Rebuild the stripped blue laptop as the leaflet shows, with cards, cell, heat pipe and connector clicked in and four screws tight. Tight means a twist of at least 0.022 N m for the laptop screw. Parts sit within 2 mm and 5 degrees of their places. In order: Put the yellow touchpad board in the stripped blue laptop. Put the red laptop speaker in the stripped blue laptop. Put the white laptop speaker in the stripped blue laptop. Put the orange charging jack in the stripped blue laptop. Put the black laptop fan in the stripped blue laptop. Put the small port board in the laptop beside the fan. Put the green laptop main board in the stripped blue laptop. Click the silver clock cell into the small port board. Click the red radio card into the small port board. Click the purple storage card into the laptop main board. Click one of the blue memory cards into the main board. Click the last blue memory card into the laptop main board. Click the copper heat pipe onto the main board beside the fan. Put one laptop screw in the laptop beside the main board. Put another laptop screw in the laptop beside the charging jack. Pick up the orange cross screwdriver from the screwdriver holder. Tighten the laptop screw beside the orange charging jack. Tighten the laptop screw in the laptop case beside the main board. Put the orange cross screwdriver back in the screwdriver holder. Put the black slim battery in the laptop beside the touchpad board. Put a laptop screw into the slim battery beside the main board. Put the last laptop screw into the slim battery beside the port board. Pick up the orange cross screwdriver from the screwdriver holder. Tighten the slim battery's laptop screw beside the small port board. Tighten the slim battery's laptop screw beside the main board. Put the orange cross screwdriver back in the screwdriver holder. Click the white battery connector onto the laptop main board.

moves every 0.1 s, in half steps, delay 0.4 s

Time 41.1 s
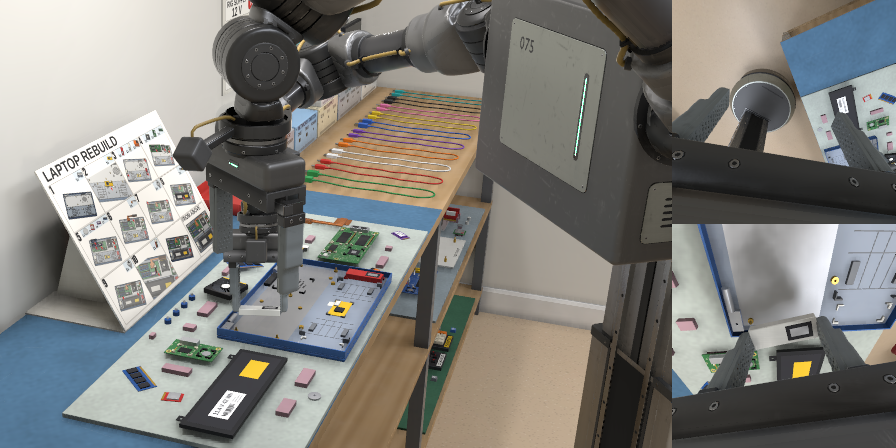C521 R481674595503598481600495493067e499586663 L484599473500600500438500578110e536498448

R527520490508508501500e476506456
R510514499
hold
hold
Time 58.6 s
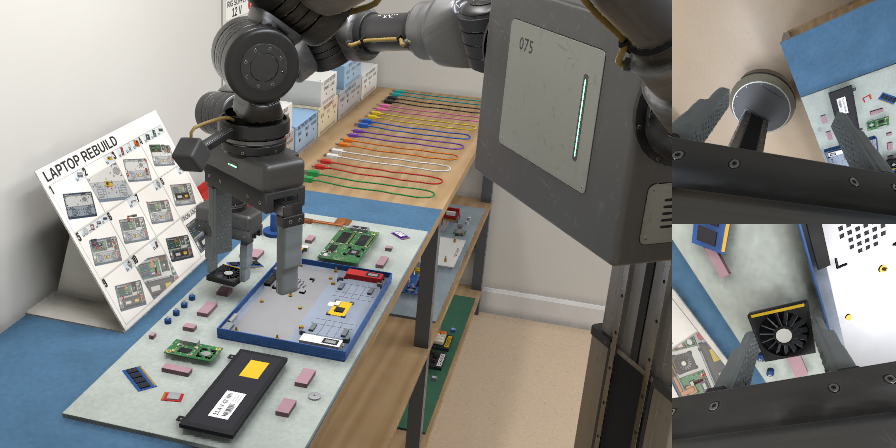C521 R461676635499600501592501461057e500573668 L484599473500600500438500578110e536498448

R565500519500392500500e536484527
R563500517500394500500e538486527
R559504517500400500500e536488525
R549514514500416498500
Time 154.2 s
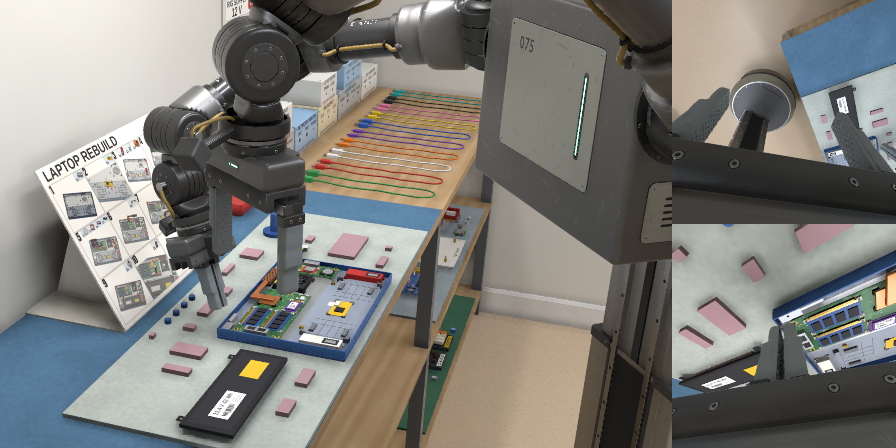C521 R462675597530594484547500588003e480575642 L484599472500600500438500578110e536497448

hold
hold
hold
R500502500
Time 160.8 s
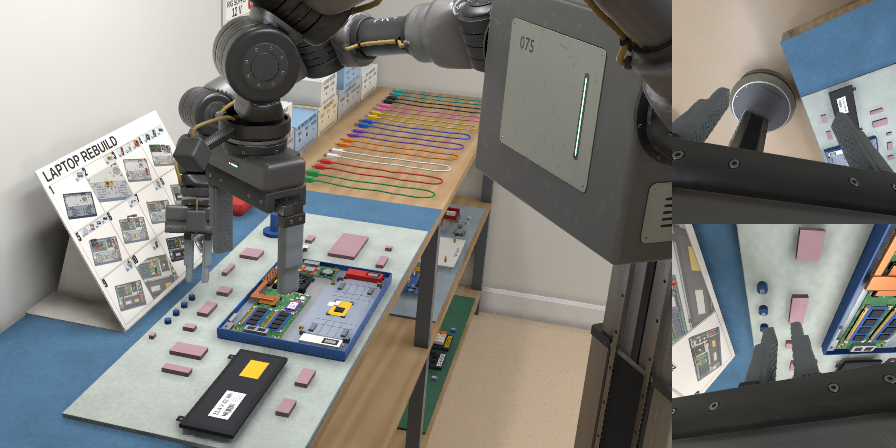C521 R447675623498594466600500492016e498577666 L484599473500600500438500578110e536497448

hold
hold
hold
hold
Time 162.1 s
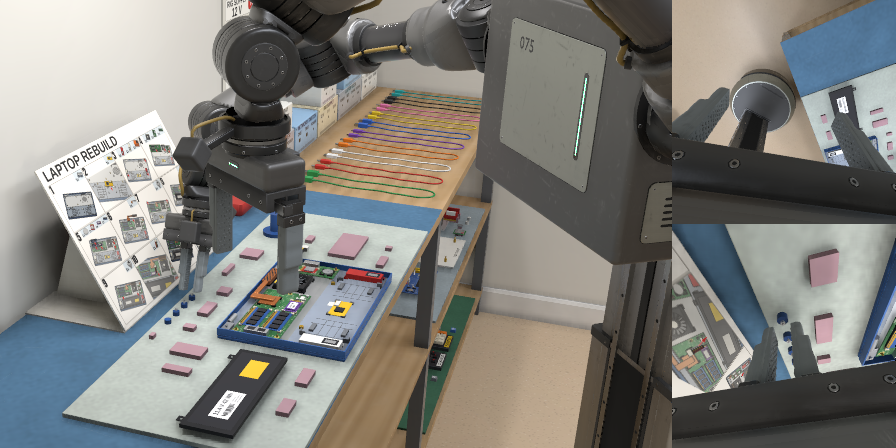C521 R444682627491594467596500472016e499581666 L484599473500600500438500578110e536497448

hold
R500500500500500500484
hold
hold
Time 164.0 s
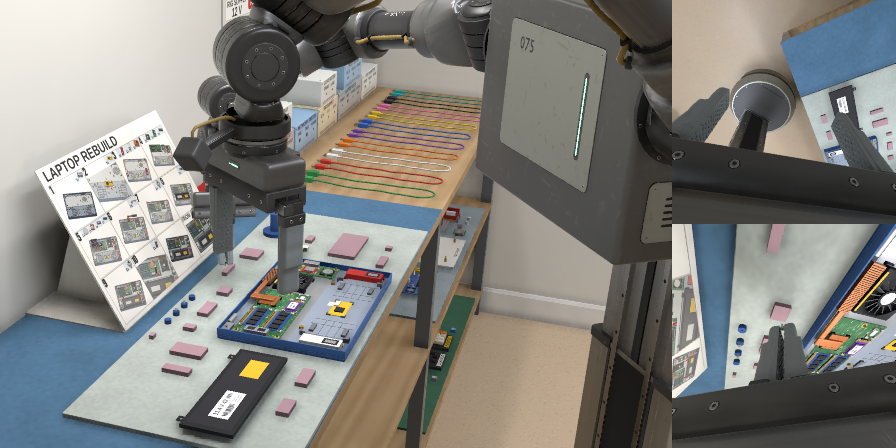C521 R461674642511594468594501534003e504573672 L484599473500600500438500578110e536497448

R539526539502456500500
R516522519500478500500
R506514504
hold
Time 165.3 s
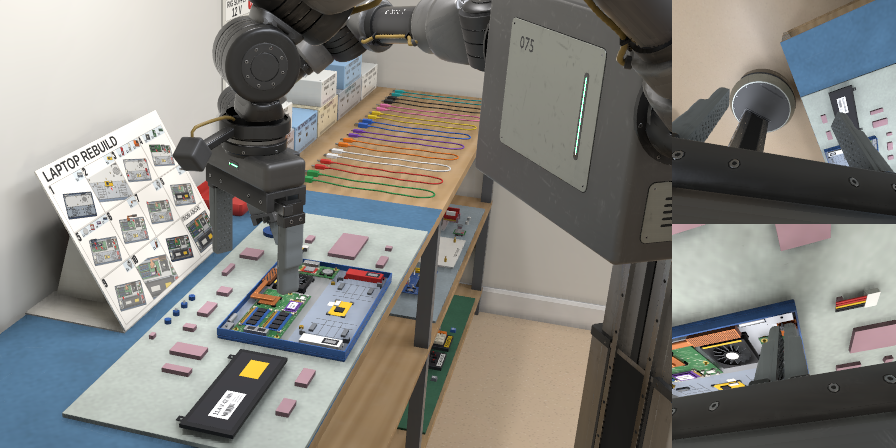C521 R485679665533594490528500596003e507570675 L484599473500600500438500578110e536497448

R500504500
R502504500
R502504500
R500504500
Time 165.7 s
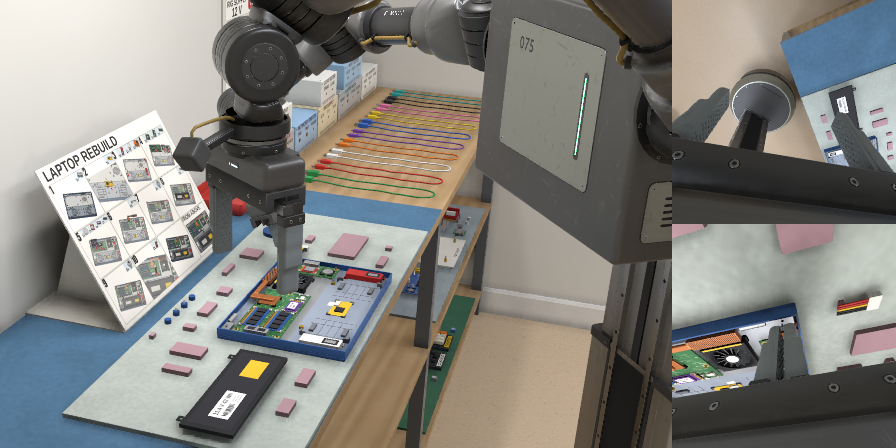C521 R485681665533594490528500596003e506571674 L484599473500600500438500578110e536497448

R500504500
hold
hold
R500500500500500500514
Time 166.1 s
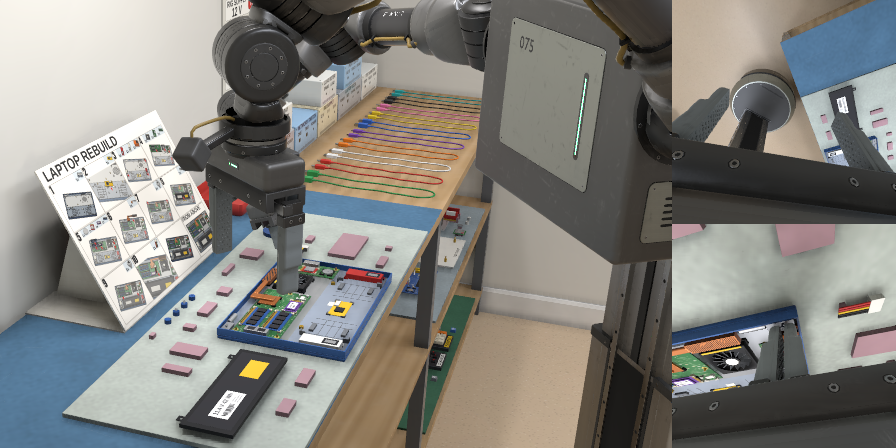C521 R485682665533594490528500596003e506572674 L484599473500600500438500578110e536497448

R500500500500500500506
hold
hold
hold
hold
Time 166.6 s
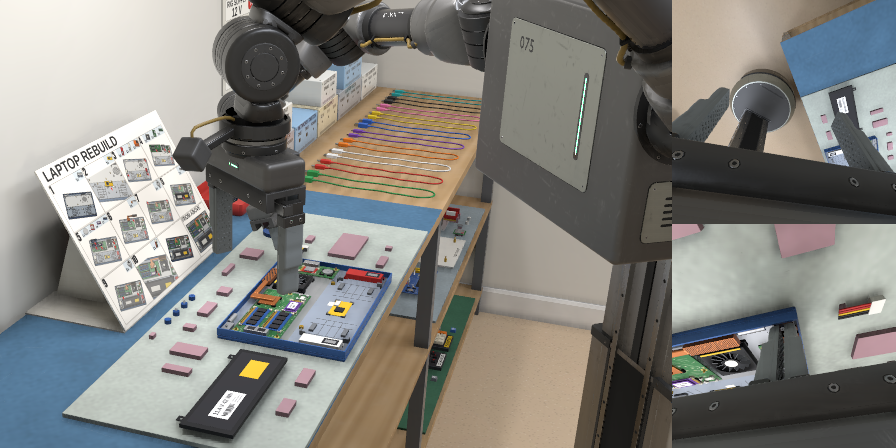C521 R485682665533594490528500596003e505572673 L484599473500600500438500578110e536497448

R500496500
R500488500
R500476500
R500464502
R499450510
R498438524500500500521
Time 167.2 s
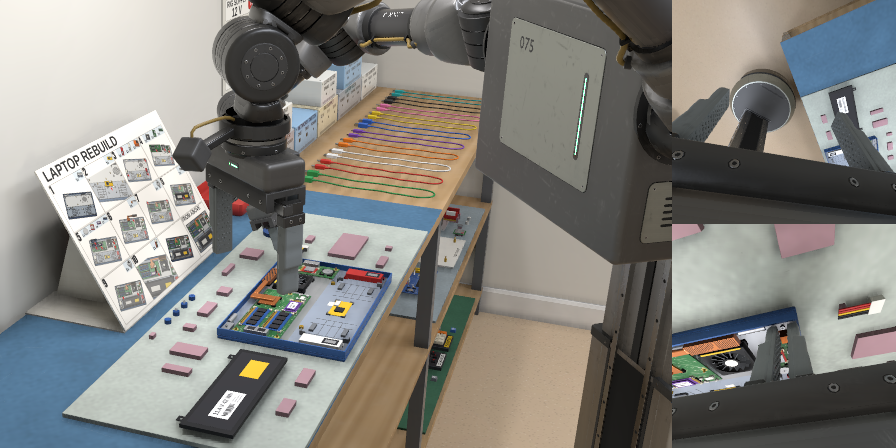C521 R485682665533594490528500596009e505572673 L484599473500600500438500578110e536497448

R494424544
R491418557
R491424557
R494440548500500500500
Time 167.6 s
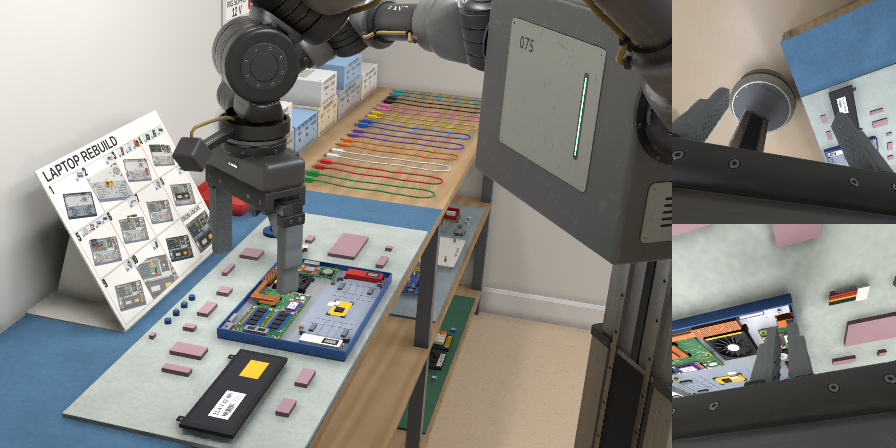C521 R485673667533594490529500596009e508569676 L484599473500600500438500578110e536497448

R495448542e506476504
R492450544502500502500e502470504
R487450555503500506500e508464505
R486454567505500512500e519472512
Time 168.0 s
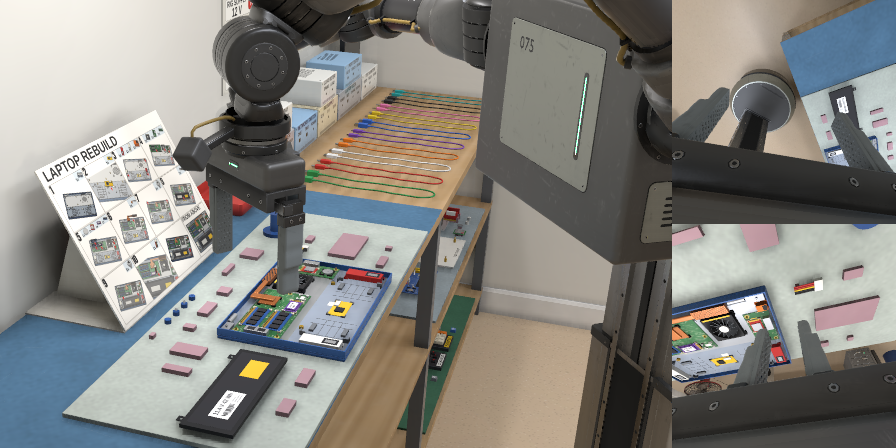C521 R483658677532594490529500596030e513563680 L484599473500600500438500578110e536497448

R486470573506500521500
R484488573508500527500
R484498573510500529500
R482500567510500529500
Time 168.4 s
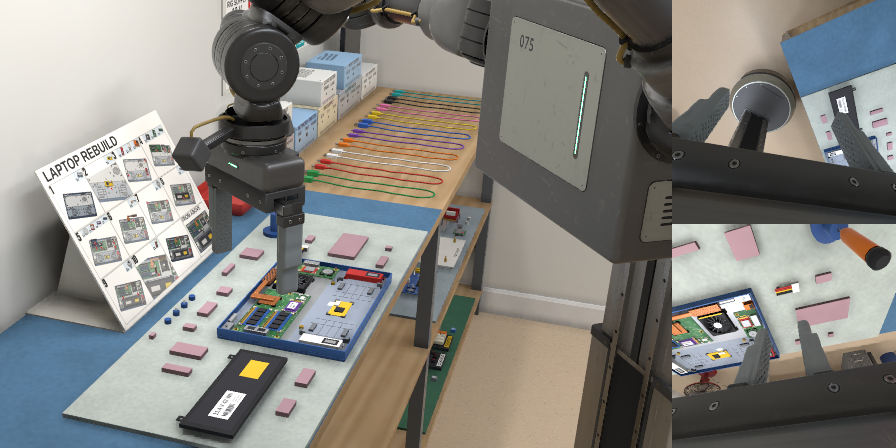C521 R481648687529595491529500596030e514557681 L484599472500600500438500578110e536497448

R485504557510500525500
R489508541506500519500
R492512525505500510500
R495514512503500506500
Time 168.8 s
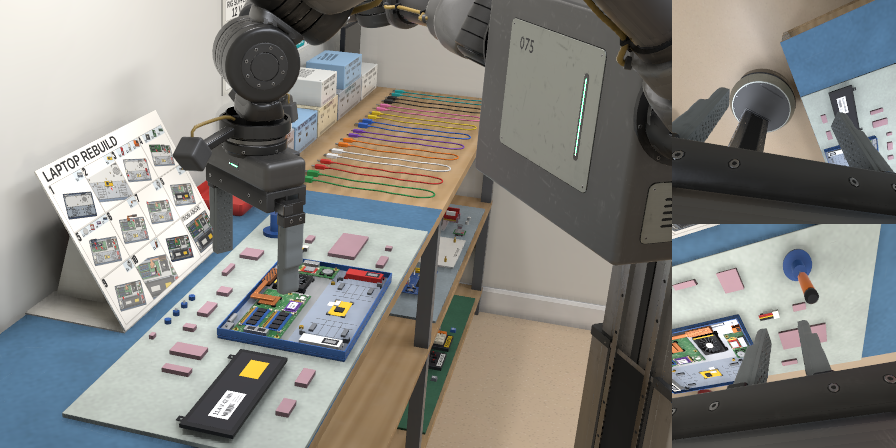C521 R478646702512599496529500596030e523558686 L484599473500600500438500578110e536497448

R498510504
hold
hold
hold
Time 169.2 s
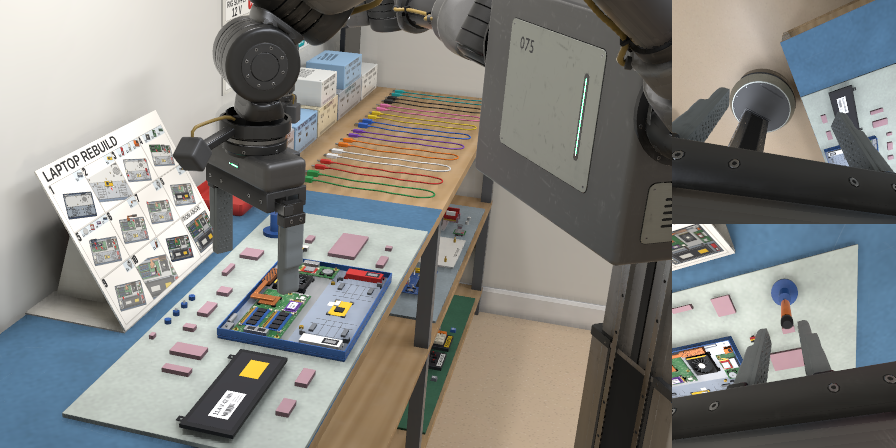C521 R476647709501600500529500596030e529560688 L484599473500600500438500578110e536497448

hold
R500512500498500500500
R500528500
R500552500
R500572500498500502500
R502582500
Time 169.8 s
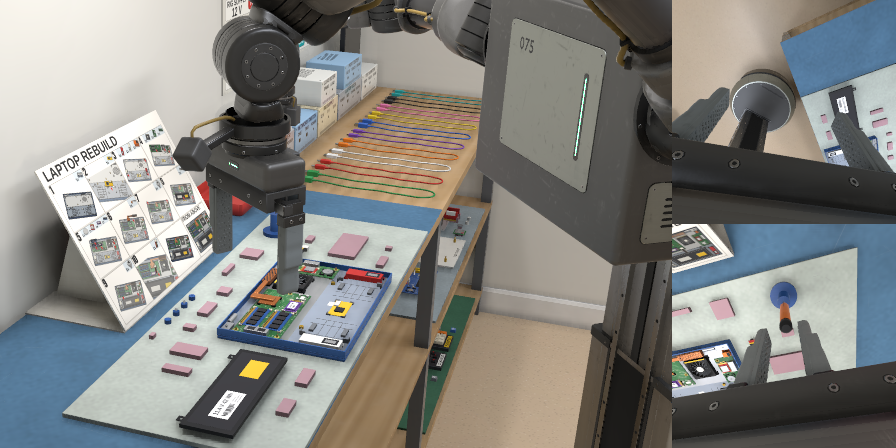C521 R476648710500600501529500596030e530561689 L484599473500600500438500578110e536497448

R502580500498500502490e467516483
R500560498e475522486
R502542498498500502500e487522493
R502522500
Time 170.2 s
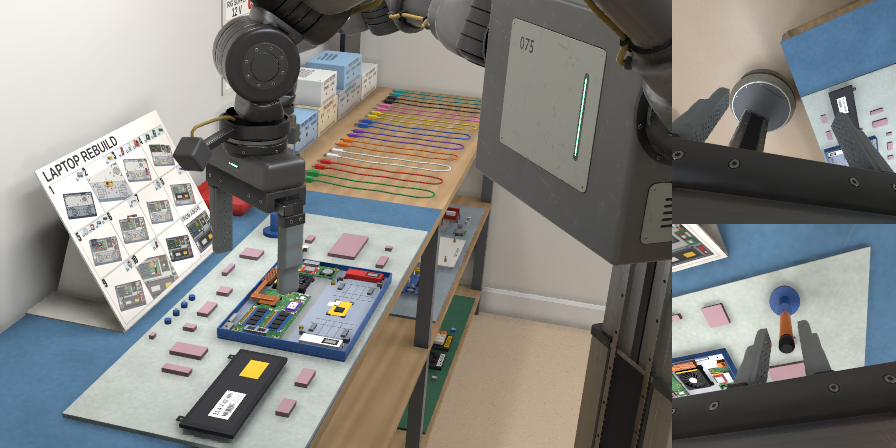C521 R476660710500600499529501596030e526560687 L484599473500600500438500578110e536497448

R500512500
R498504498
hold
hold
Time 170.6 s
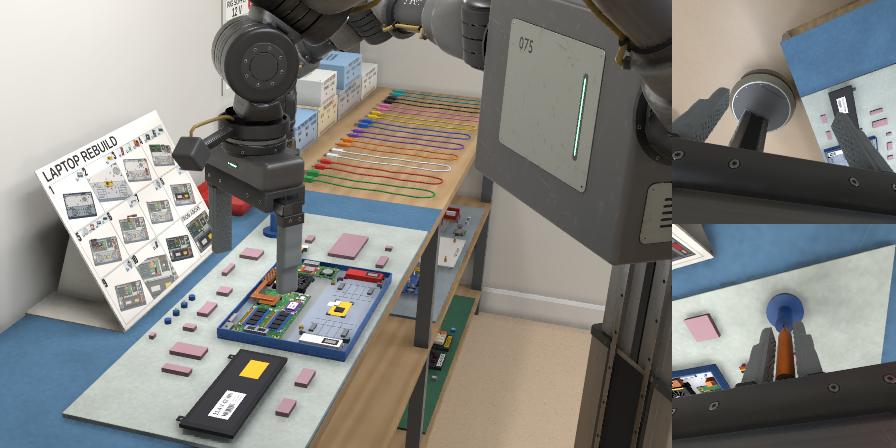C521 R476672710499600498529502596020e521564684 L484599473500600500438500578110e536497448

R500502502500500500480
hold
hold
hold
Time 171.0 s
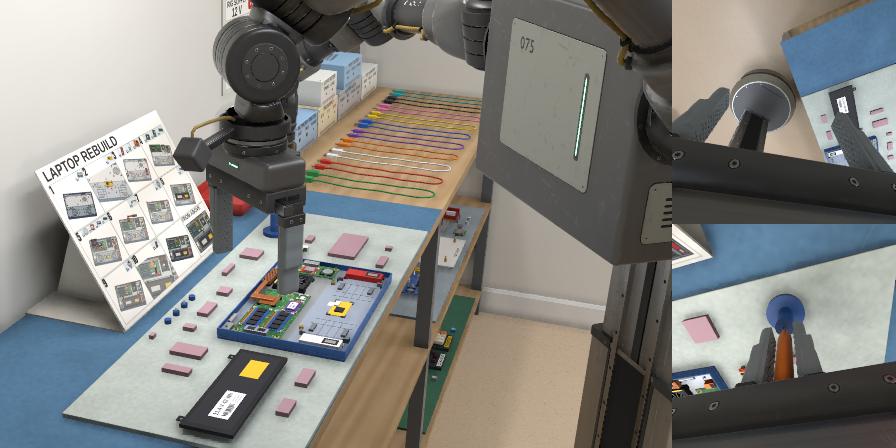C521 R476672709499600498529503596020e520565684 L484599472500600500438500578110e536497448

hold
hold
R500488498
R500470498
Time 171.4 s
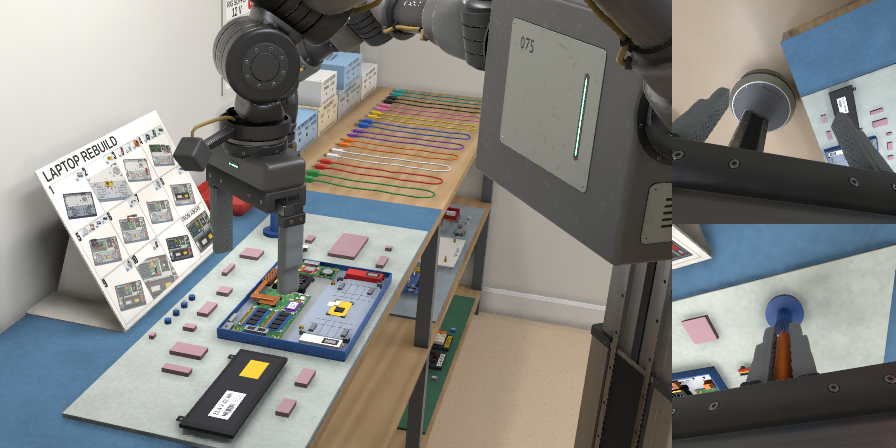C521 R476672710499600498529503596014e520565684 L484599472500600500438500578110e536497448

R500442500
R502426498500498500500
R503432492500492500500
R506454480500482498500
R507480460500460498500
R509500441500436500500
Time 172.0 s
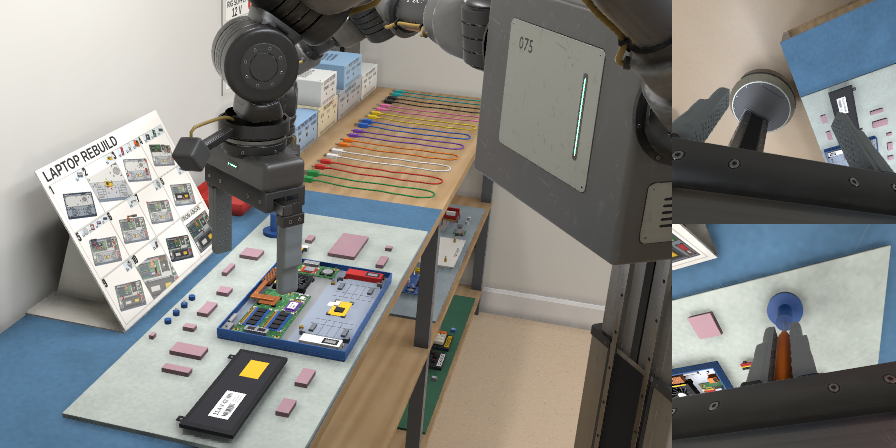C521 R476667710499600498529502596014e523563686 L484599473500600500438500578110e536497448

R513508421500414502500
R518510405500402502500
R518510399500396500500
R518512397500394500500
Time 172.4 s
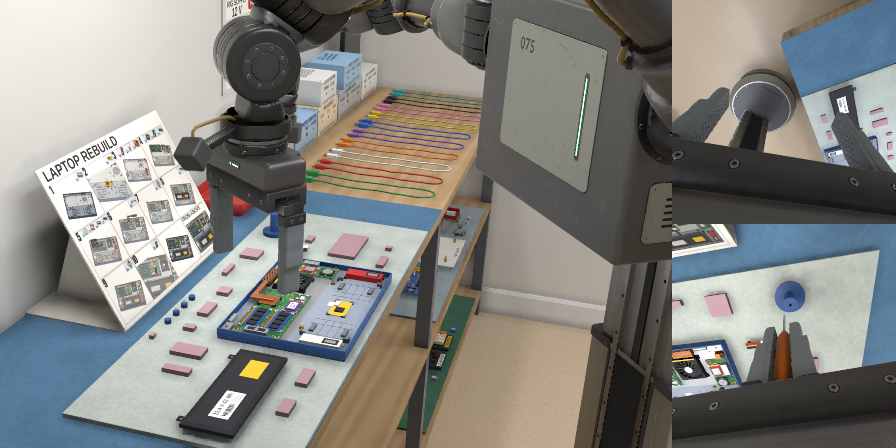C521 R477657706499600498516502599013e529560688 L484599473500600500438500578110e536497448

R516514401500396500500
R516516407502402500500
R512524423500418500500
R509530443500440500500
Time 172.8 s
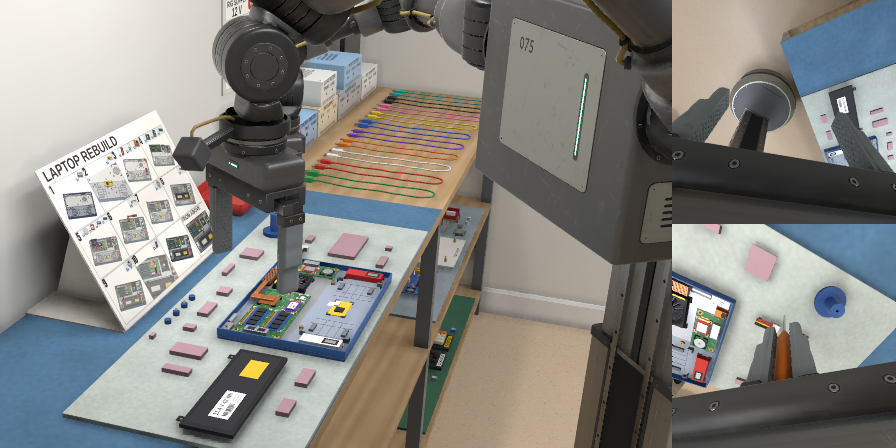C521 R480659688500600499453501588013e533560690 L484599473500600500438500578110e536497448

R507528468500466500500
R503522484500484500500
hold
hold
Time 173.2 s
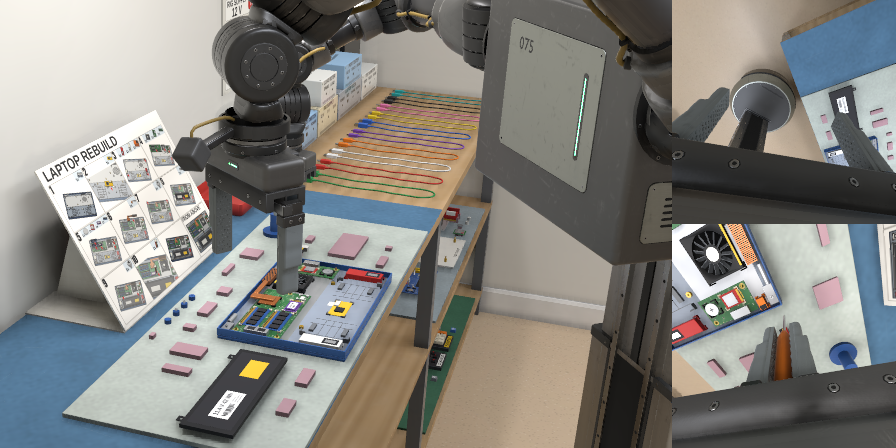C521 R483663670500600500408500539013e531560689 L484599473500600500438500578110e536497448

hold
hold
hold
R500504500500474502500
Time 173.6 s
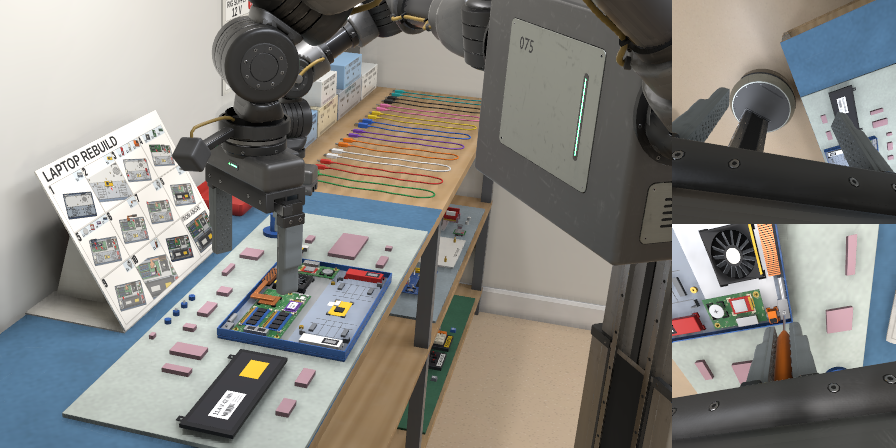C521 R484667666500600500403501524013e527561688 L484599473500600500438500578110e536497448

R500508500500446502500
R500510500500432500500
R500508500500438500500
R500510500500474500500
R500510500500518500500
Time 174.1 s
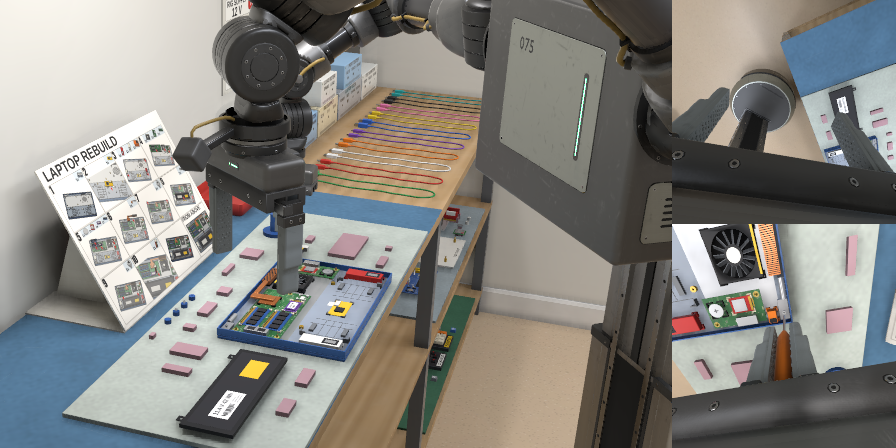C521 R484667666500600500402500519013e528561688 L484599473500600500438500578110e536497448

R500508498500568500500
R500506498500604500500
R500506498498624500500
R500506498498626500500
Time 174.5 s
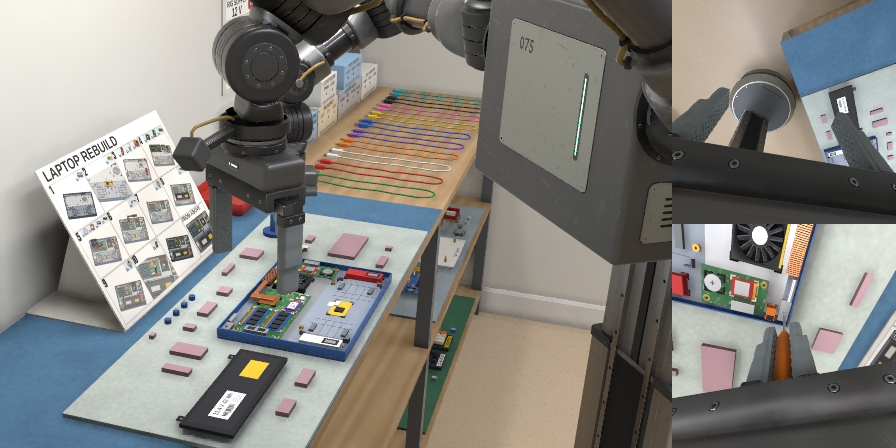C521 R484669666500600500402500482013e527562687 L484599473500600500438500578110e536497448

R500506498498628502500
R500506498498628502500
R500506498498628500500
R500506498498628500500
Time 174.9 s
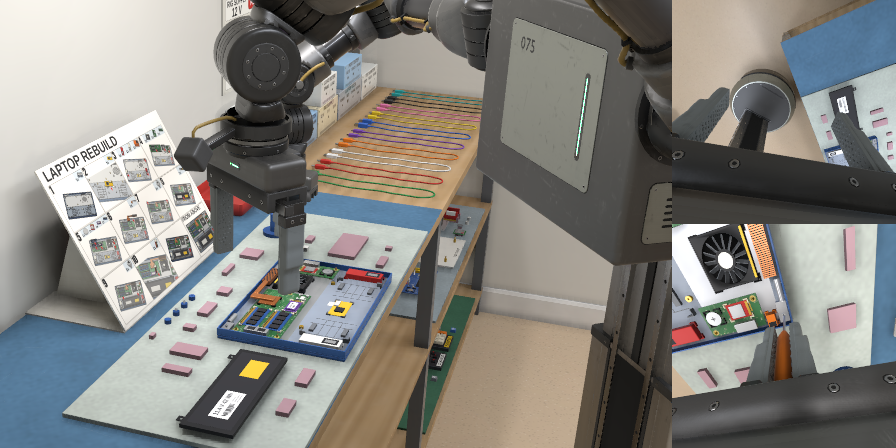C521 R484670666500600500409499541014e526562687 L484599472500600500438500578110e536497448

R500506498498630500500
R500506498498630502500
R500506498498630500500
R500506498498628500500
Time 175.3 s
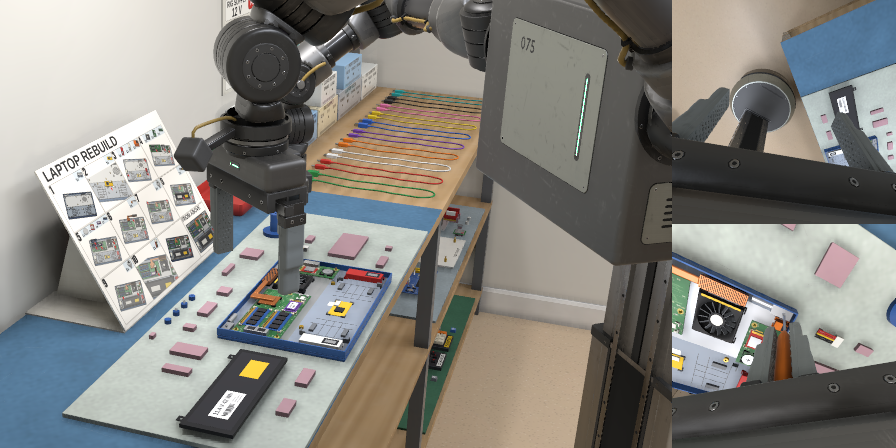C521 R484670666499600501472499596013e527562687 L485599472500600500438500578110e536497448

R498506498498628500500
R498506498498628502500
R498506498498628502500
R498506498498628502500
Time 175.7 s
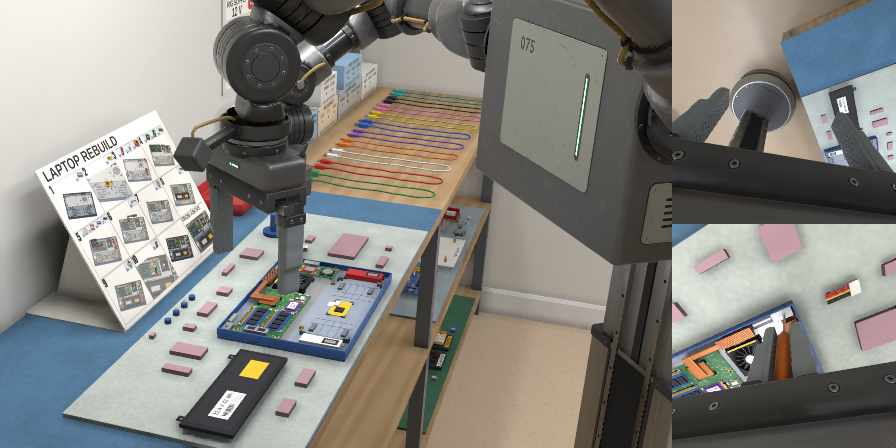C521 R484670666499600501557499582013e527562687 L484599472500600500438500578110e536497448

R498506498498628502500
R498506498498628500500
R498506498498628500500
R498506498498628502500
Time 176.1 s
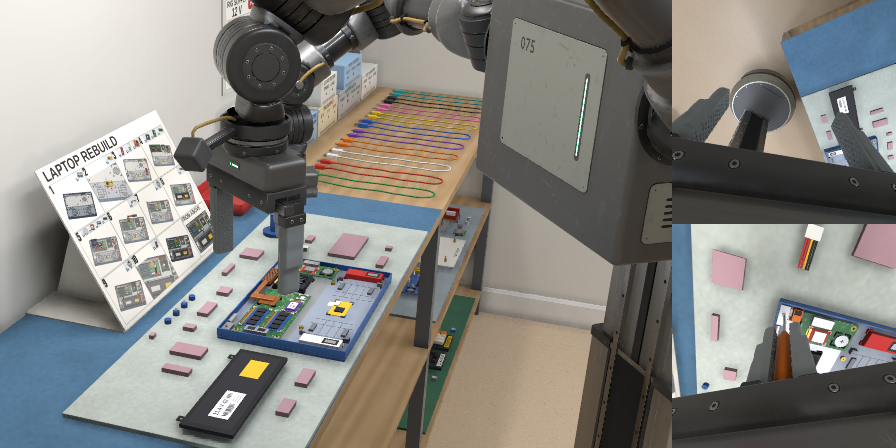C521 R484670666500600501600500510013e526562687 L484599472500600500438500578110e536497448

R498506498498628502500
R498506500498630502500
R498506500498630500500
R498506500498628500500
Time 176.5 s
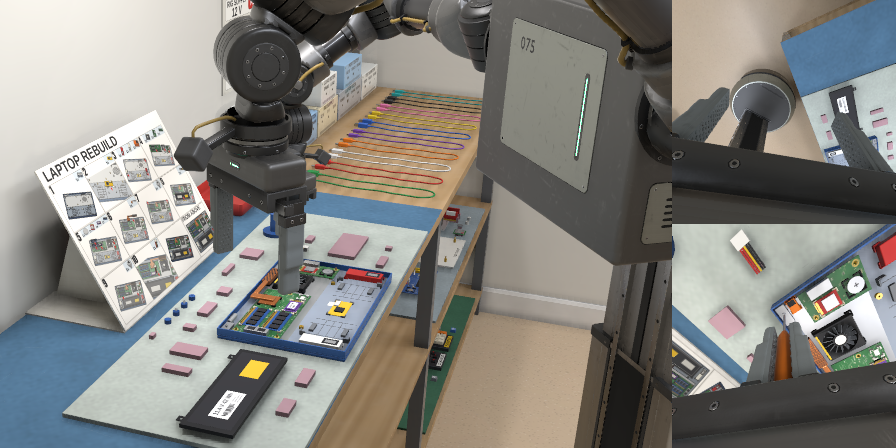C521 R484670666501600501571500430013e526562687 L484599472500600500438500578110e536497448

R498506498500628502500
R500506498500620502500
R500506500500580502500
R500506500498534500500
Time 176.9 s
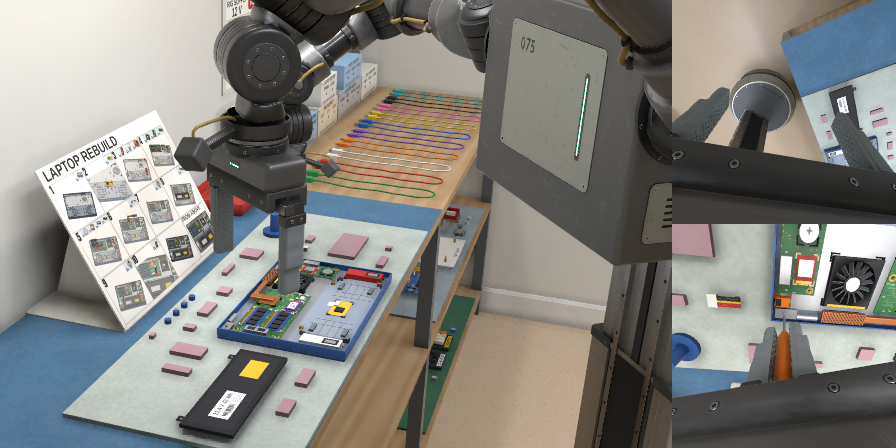C521 R484670666500600500492500400013e526562687 L485599472500600500438500578110e536497448

hold
hold
R500500500500486500500
R500496500498464500500
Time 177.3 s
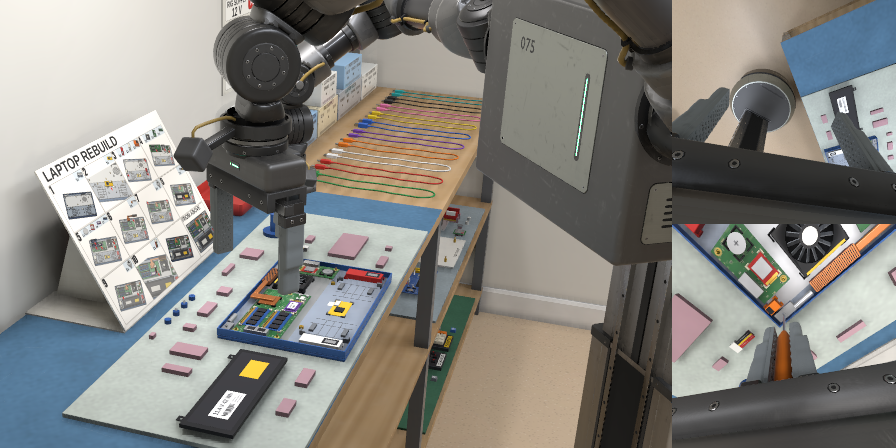C521 R484670666500600500425500434013e527562687 L484599472500600500438500578110e536497448

R502494500498426500500
R502496500500394500500
R502498498502376500500
R500498500502372500500
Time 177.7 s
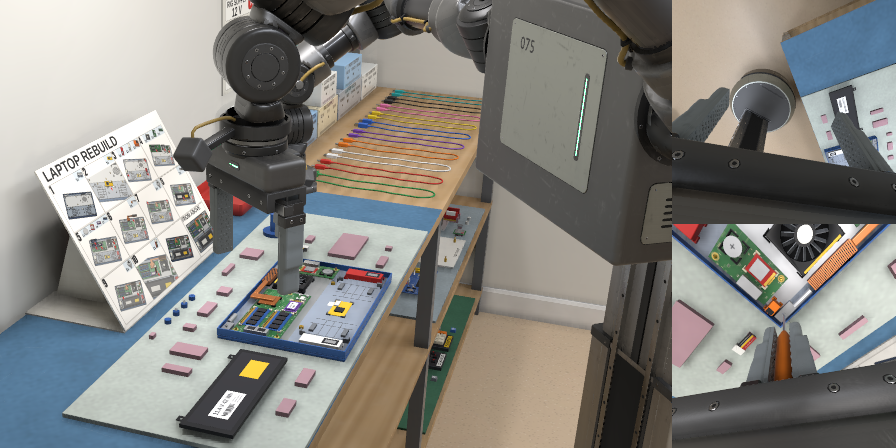C521 R484670666500600500425500433013e527562687 L484599472500600500438500578110e536497448

R500498500500372500500
R500500502500372500500
R500500502500372500500
R500500500502372500500
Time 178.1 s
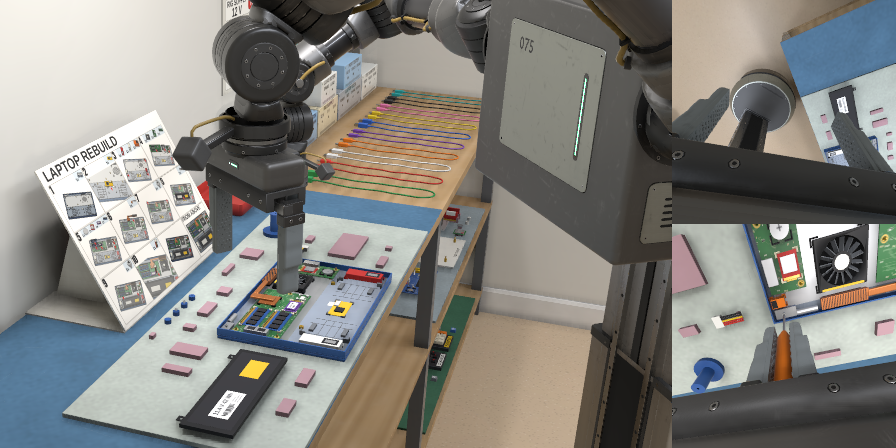C521 R484669666500600500481500402013e527562687 L484599473500600500438500578110e536497448

R500500500502372500500
R500500500502370500500
R500500500500370500500
R500498500500370500500
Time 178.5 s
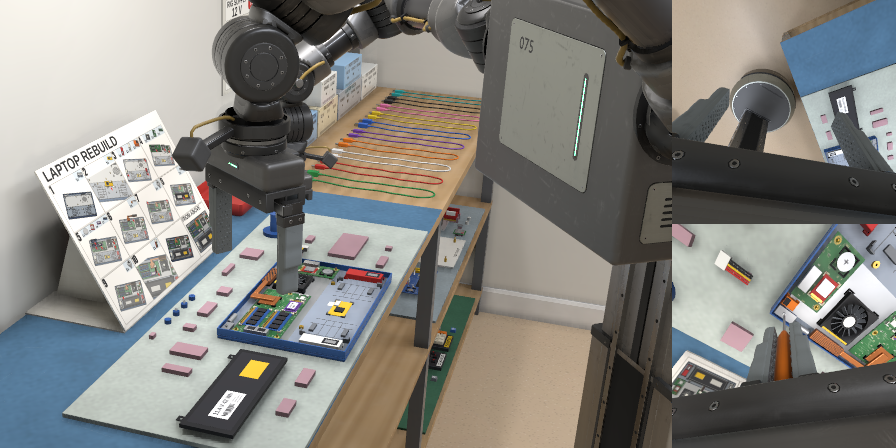C521 R484669666500600500564500423013e527562687 L484599473500600500438500578110e536497448

R498498500500372500500
R500500500500370500500
R500500498500370500500
R500500498500372500500
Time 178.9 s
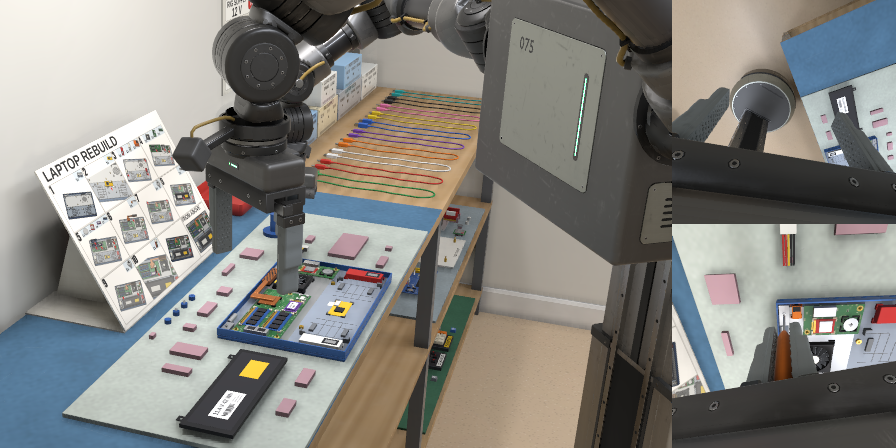C521 R484669666500600501600500502013e527562687 L484599473500600500438500578110e536497448

R498498498500372500500
R500500500500370500500
R500500500500370500500
R500500498500370502500
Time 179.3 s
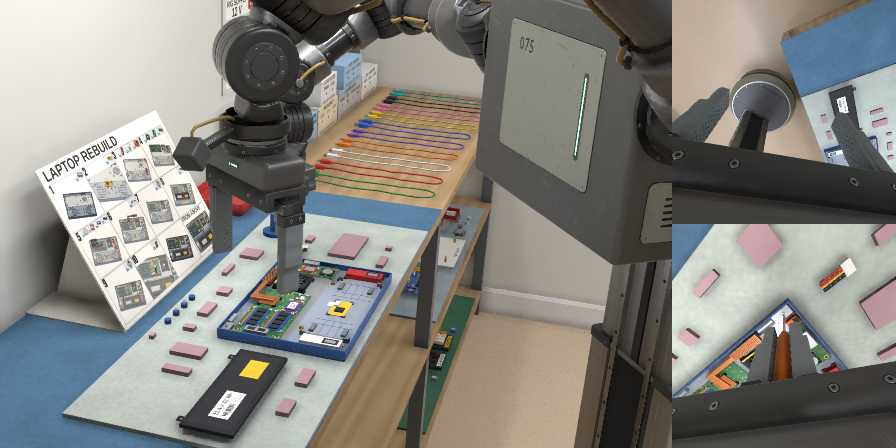C521 R484669666500600500561500579013e527562687 L484599473500600500438500578110e536497448

R500498498500372502500
R502500498500380500500
R502504500500434500500
R500510500500502500500
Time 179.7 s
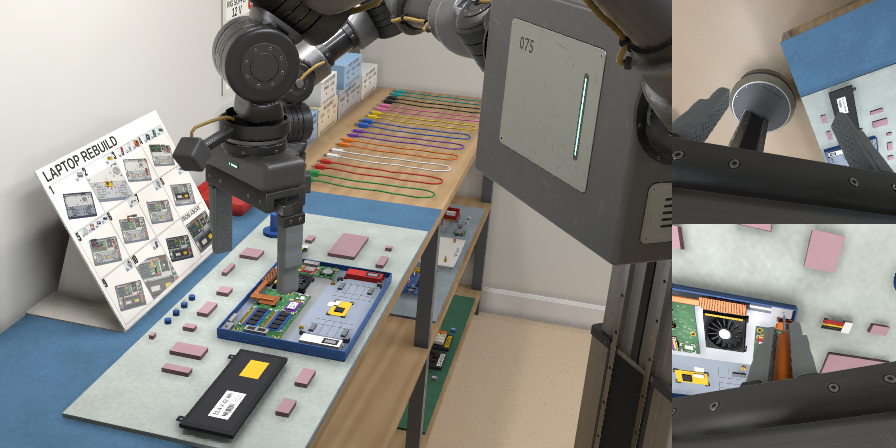C521 R484669666500600500477500597013e527562687 L484599473500600500438500578110e536497448

R500508500500566500500
R500504500500606500500
R500504500500624500500
R500504500498630500500
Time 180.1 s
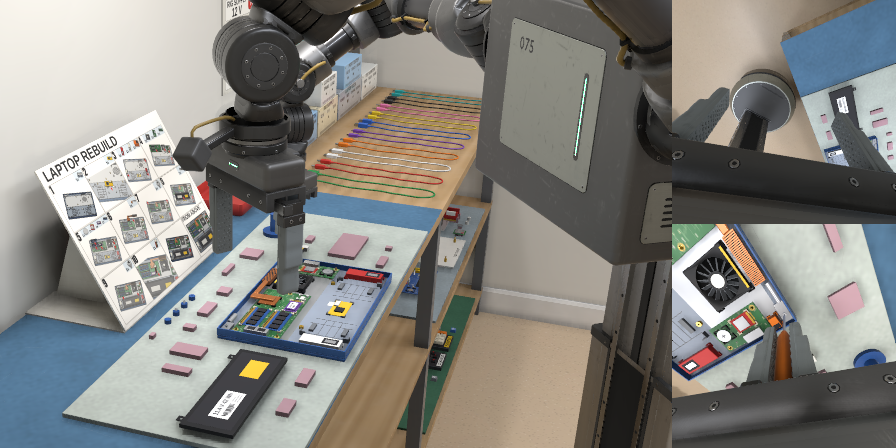C521 R484669666499600499417500556013e527562687 L484599473500600500438500578110e536497448

R500504500500628500500
R500504500500630500500
R500504500500632500500
R500504500498632500500
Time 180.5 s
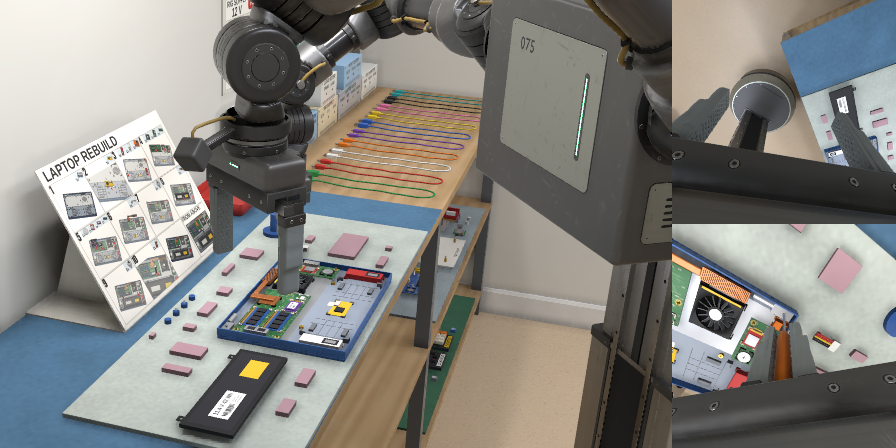C521 R484670666499600500464500593013e527562687 L484599472500600500438500578110e536497448

R500504500498630500500
R500504500498628500500
R500504500500630500500
R500504498500630500500
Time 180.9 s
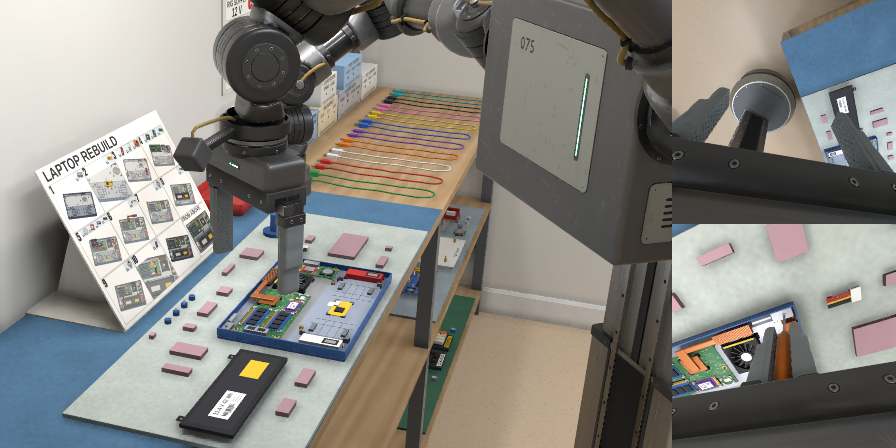C521 R484670666499600501549500587013e527562687 L484599472500600500438500578110e536497448

R500504498500630500500
R500504498498630500500
R500504498498630500500
R500504498498630500500
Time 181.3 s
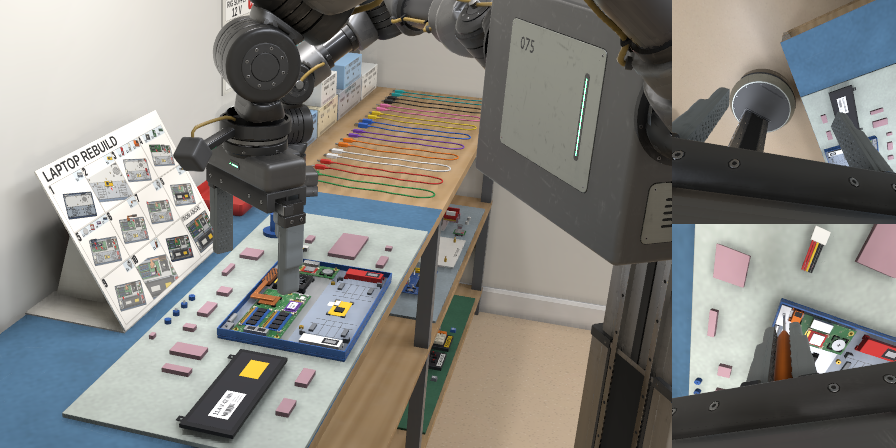C521 R484670666500600500599500517013e527562687 L484599472500600500438500578110e536497448

R500504498500632500500
R500504498500632500500
R500504498500630500500
R500504498498630502500
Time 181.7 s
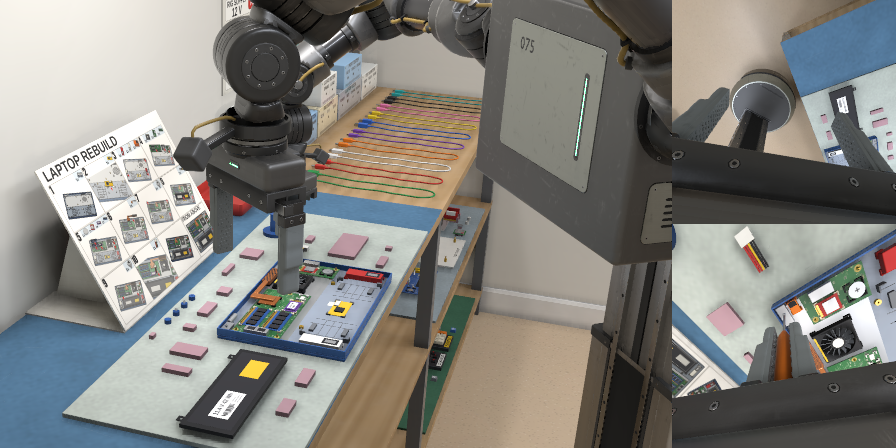C521 R484670666500600500575500434013e527562687 L484599473500600500438500578110e536497448

R500504498498630502500
R500504498498622500500
R498504498498582500500
hold
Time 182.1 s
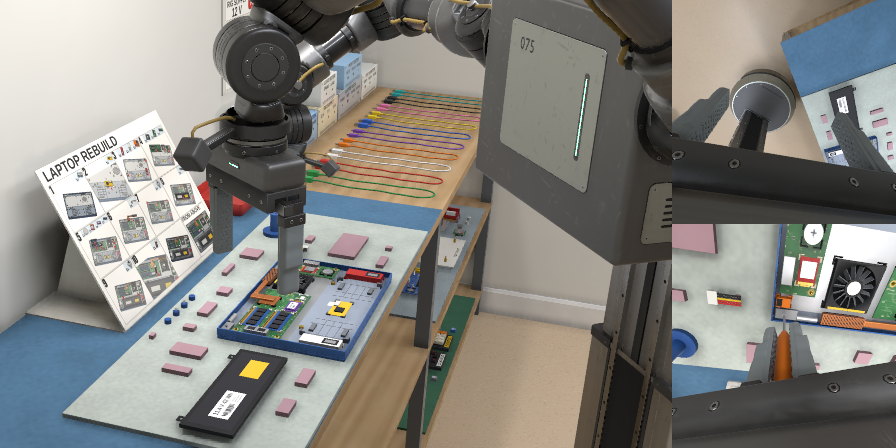C521 R484670666501600500496500400013e526563687 L484599472500600500438500578110e536497448

R500504500500508500500
hold
R500504500
hold
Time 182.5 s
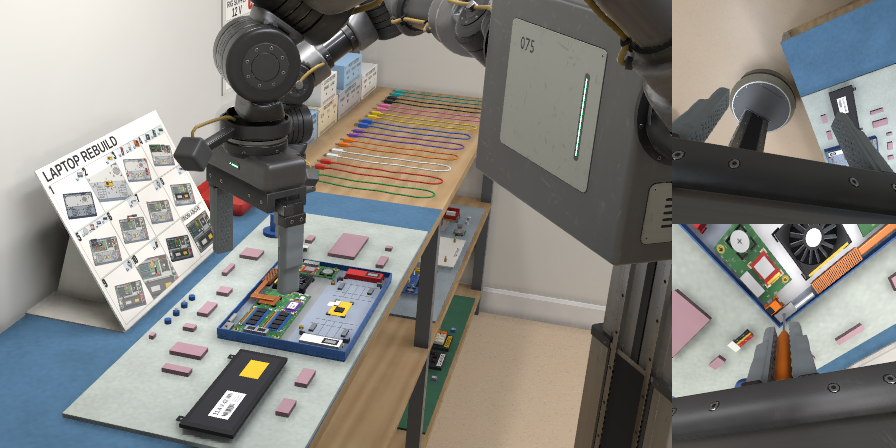C521 R484670666500600500428500431013e527562687 L484599473500600500438500578110e536497448

R500502500500492500500
R500498500500478500500
R500496500500448500500
R502496500500410500500
R502496500500382500500
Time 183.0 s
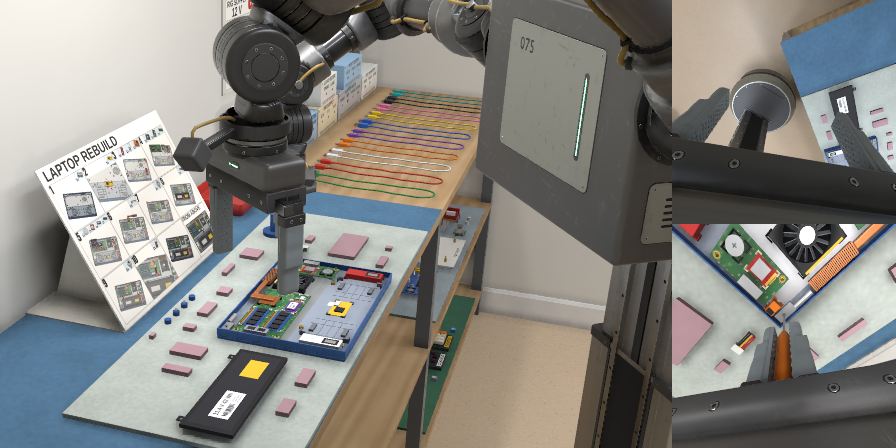C521 R484670666500600500426500433013e527562687 L484599472500600500438500578110e536497448

R502498500500372500500
R500500500500372500500
R500500500500372500500
R500500502502370500500
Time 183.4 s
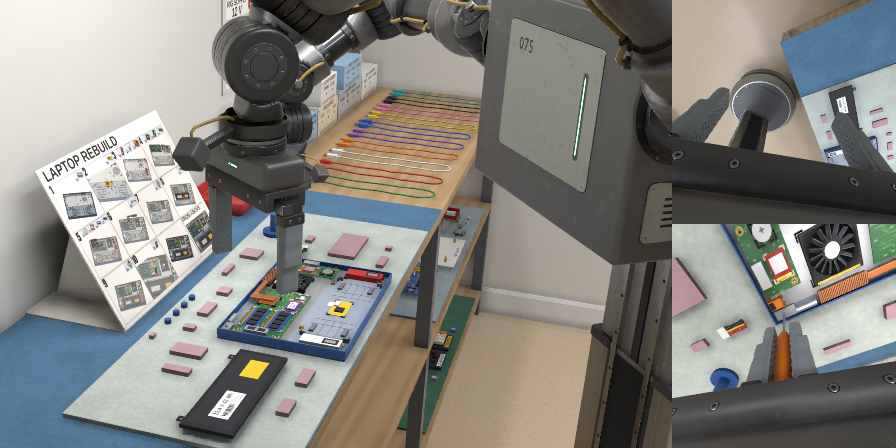C521 R484669666500600500462500407013e527562687 L484599473500600500438500578110e536497448

R500500502502370500500
R500500500500370500500
R500498500500372500500
R500498500500372500500
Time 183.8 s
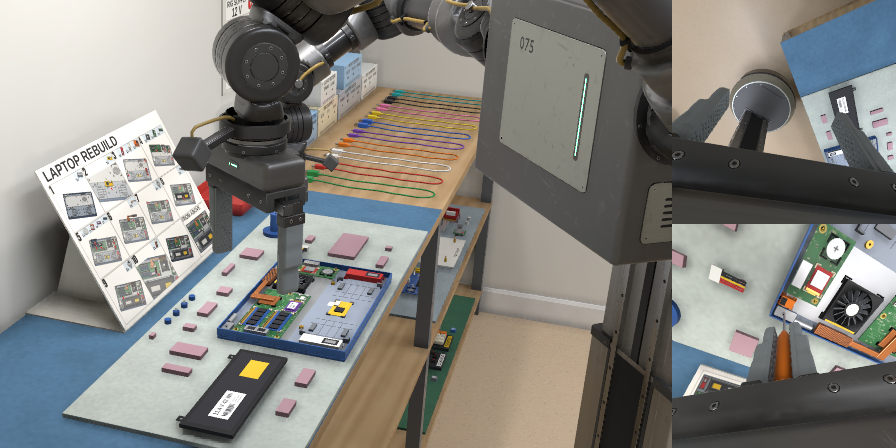C521 R484669666500600500548500412013e527562687 L484599473500600500438500578110e536497448

R500500500502372500500
R500500500500370500500
R500500498500372500500
R498498500500372500500
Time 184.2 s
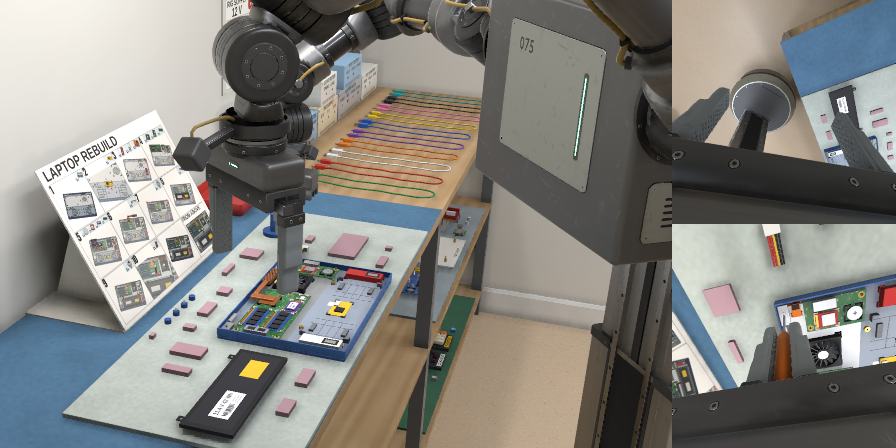C521 R484669666500600501598500483013e527562687 L484599473500600500438500578110e536497448

R498500498500370500500
R498500498500370500500
R500500498500372500500
R500498500500370502500
